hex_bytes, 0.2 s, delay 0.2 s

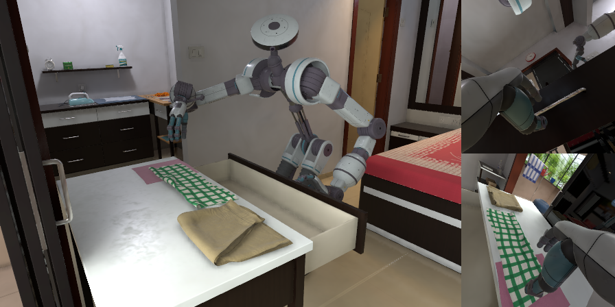R -252 370 1462, -4 98 -18, -20 -18 -96, 90, tips 21 3 153, 30 113 154, 5 113 154. L 304 653 1437, -84 15 -52, 12 99 9, 40, tips 21 -28 153, 29 -88 155, 6 -88 155. Base. Camera 1394, -1 30 95, 100 3 0

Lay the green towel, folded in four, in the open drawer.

7FF7FD80C8008008003E88008008008008008008008008008017D37FF800800800AA2800800800800800800800800800800800800
